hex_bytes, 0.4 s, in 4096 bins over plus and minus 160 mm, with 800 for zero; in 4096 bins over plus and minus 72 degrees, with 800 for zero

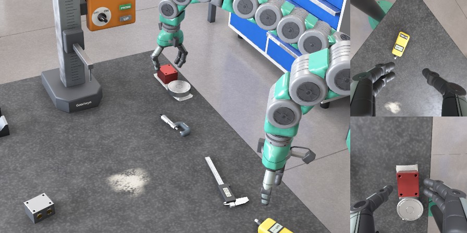R 13 1052 1710, -4 100 7, 88 0 48, 64, tips 0 -41 146, 12 40 147, -12 40 147. L 251 914 955, 0 100 -1, -36 -1 -93, 56, tips 0 37 146, 12 -36 147, -12 -36 147. Camera 1115, 2 60 80, 100 -4 0

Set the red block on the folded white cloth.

6E990C48E8008008007DC8008008008008008008008008008008008008008008008DC800800800800800800800800800
